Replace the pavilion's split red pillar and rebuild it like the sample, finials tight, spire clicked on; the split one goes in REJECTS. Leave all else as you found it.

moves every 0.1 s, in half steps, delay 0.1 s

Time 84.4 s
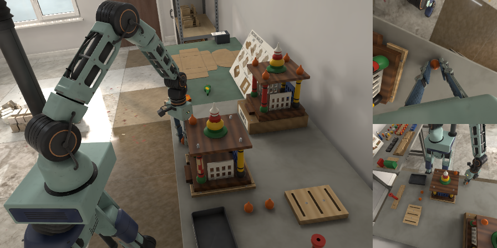C534 R475685496500600499429501570027e446544452

hold
R500510500500500500500
hold
R500502502
hold
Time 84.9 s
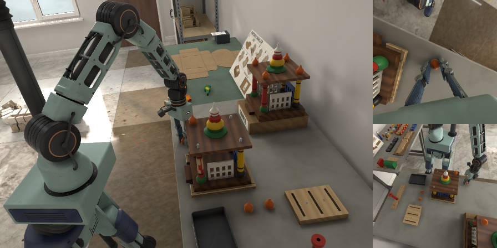C534 R475685496500600500429500570027e446545452

hold
R500502500
R500500500
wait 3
R500500500500500500510
R500500500500500500509
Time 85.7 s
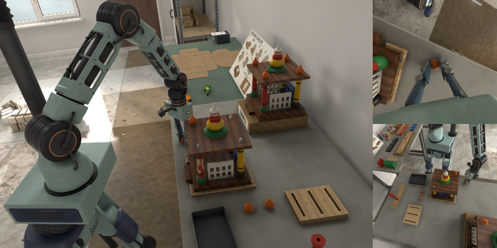C534 R475685496500600500429500570027e446545452

hold
hold
hold
R500492500500504500500
